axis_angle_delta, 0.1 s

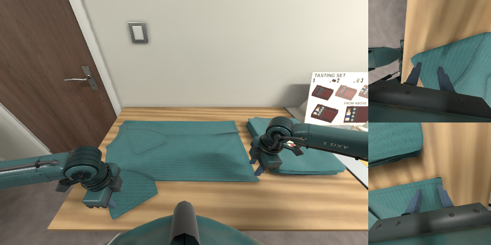R 400 -281 52, 2 -1 -100, -100 0 -2, 40. L 293 232 48, 3 1 -100, 100 1 3, 40. Base. Head 0 40. Camera 114 0 524, 77 0 -64, 0 -100 0

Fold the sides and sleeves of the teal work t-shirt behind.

right position: -0.8 0.1 -0.6; rotation: 0.02 1.00 0.01 1.2; gripper: 4.0
left position: -1.3 -0.4 -0.7; rotation: 0.01 1.00 -0.02 1.4
